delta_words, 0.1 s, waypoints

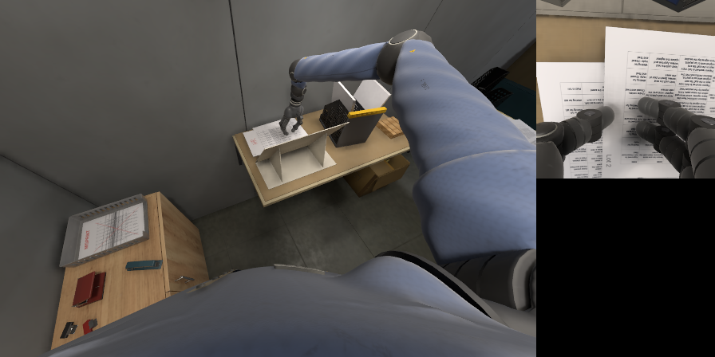R 131 751 854, -7 100 -2, -93 -7 -36, 26, tips 0 -25 176, 15 23 178, -15 23 178. Base. Head -5 56. Camera 1730, 0 83 55, 100 0 0

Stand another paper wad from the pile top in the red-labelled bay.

R left 6 up 14 away 1 ccw 1 open 2t500500500i500501499m500502500 B500500500
